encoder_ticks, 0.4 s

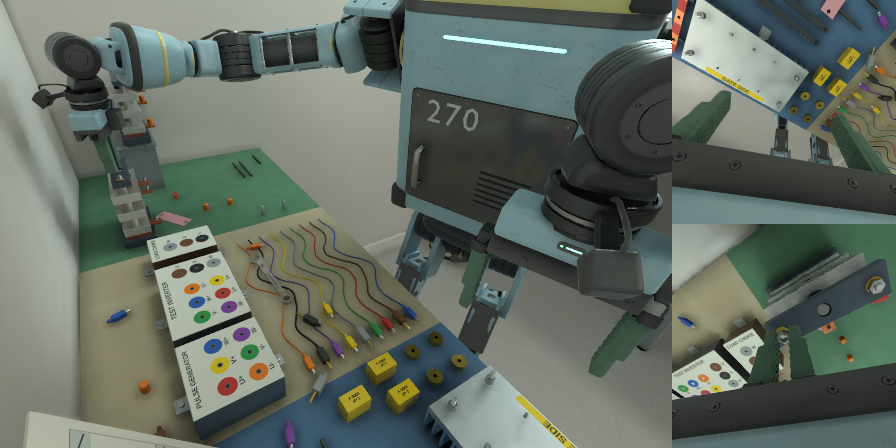R joints 69 66 -48 65 73 -97 31, 460 -608 202, -1 0 -100, -60 -80 0, 12. L joints 95 44 -78 117 -90 99 -107, 394 180 268, 0 0 -100, 0 -100 0, 110. Torso joints 506. Base. Camera 691 167 529, -65 -50 -56, -63 77 4
2837,2798,1502,2790,2883,946,2398,12,3127,2546,1159,3380,1023,3174,830,110,506,0,0,2048

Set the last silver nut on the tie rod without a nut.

2849,2783,1498,2765,2873,946,2363,0,3127,2546,1160,3380,1023,3174,830,110,506,0,0,2048
